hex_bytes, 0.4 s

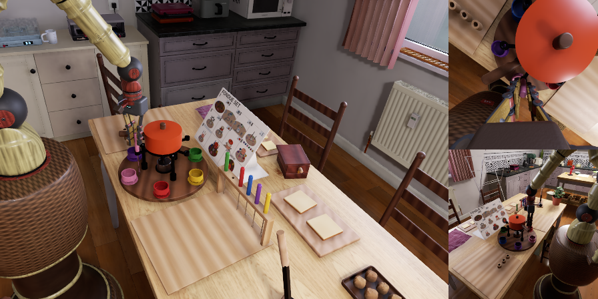R -277 726 1067, 0 100 0, 94 0 -35, 13. Base. Camera 927, 4 57 82, 100 -7 0

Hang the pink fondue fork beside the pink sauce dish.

8028028007FD7F5801CE0800800800
